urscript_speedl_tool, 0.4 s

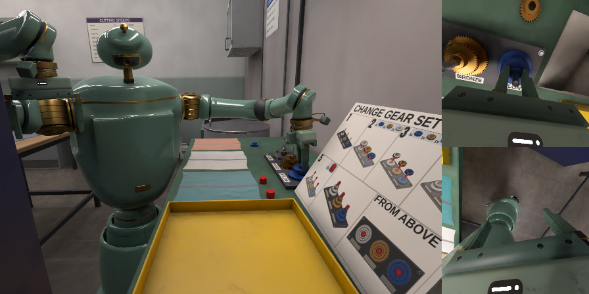R -402 102 556, 0 100 0, -81 0 -58, 110. L 265 261 739, 10 99 1, 4 0 -100, 25. Base. Camera 322, 0 26 97, 100 1 0

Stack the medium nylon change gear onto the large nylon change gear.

speedl(in_tool([0.000, 0.000, 0.000, 0.00, 0.00, 0.00]), a=5) # right
rq_move(0) # right
speedl(in_tool([0.000, 0.000, -0.003, 0.01, 0.00, 0.00]), a=5) # left
rq_move(149) # left
set_base([0.000, 0.000, 0.000])
